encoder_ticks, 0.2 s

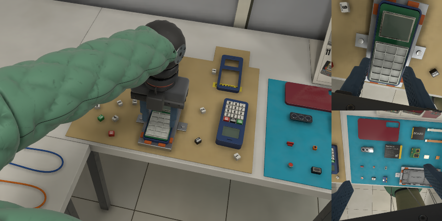R joints 92 20 -70 113 -80 108 -85, 593 81 1110, 0 0 -100, 0 -100 0, 110. L joints -30 105 15 122 92 -69 20, 579 511 852, 0 1 -100, -32 -95 -1, 52. Torso joints 580. Base. Camera 98 547 1458, 64 -7 -77, -8 -100 2
3093,2277,1255,3338,1137,3281,1082,110,1704,3245,2216,3440,3091,1258,2271,52,580,0,0,2048

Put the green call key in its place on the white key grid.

3093,2277,1255,3338,1136,3281,1082,110,1719,3230,2223,3423,3098,1228,2093,21,580,0,0,2048
